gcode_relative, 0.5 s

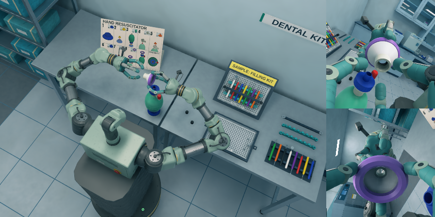R 416 -10 359, -1 100 -6, -20 -6 -98, 74, tips 0 -44 146, 38 22 146, -39 24 146. L 421 82 360, 0 -100 1, -52 0 86, 44, tips 0 29 146, 26 -15 146, -26 -15 147. Base. Camera -350 -415 1673, 43 19 -89, 46 -89 4

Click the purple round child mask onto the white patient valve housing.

T1 G91 G1 X-7.4 Y-2.2 Z0.2 A-25.3 B4.3 C-2.6 S59.3
T2 G91 G1 X-0.3 Y5.5 Z-0.3 A0.0 B0.0 C0.0 S43.5
